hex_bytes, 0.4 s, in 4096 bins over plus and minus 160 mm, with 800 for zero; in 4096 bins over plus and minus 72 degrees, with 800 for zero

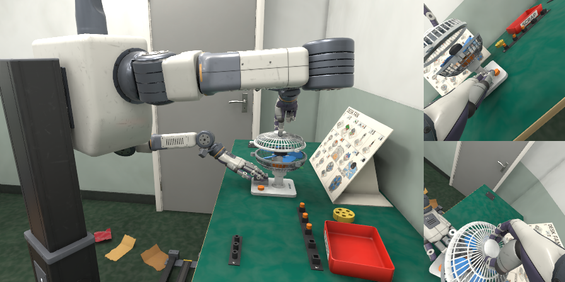R 244 262 999, 0 100 0, 17 0 99, 37, tips 15 20 124, 24 72 125, 6 72 125, -10 43 56, -22 42 51. L 101 484 1018, 18 98 -4, -94 18 30, 31, tips 56 -104 74, 27 -143 97, 4 -155 100, -18 -145 97, -40 -122 85. Base. Camera 1356, 0 29 96, 100 1 0

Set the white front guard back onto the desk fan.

7927AD86B80C809800C43800800800800800800800800800800800800800800800800800800800800800D6B8008008008008008008008008007FE7FB7F4800800800800800800
